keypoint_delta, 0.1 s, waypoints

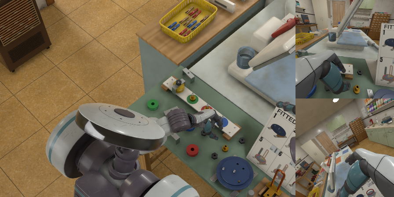R 428 1161 800, -27 47 84, 96 2 29, 119, tips 21 -14 152, 30 130 154, 6 130 155. L 209 1663 989, 51 83 -24, -43 0 -90, 20, tips 21 -30 153, 22 -86 155, 9 -54 92. Camera 2547, -5 81 58, 100 6 0

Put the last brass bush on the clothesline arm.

R500500500500500500500500500t500500500 L512520469501501503498501494t500500500i500500500m500500500
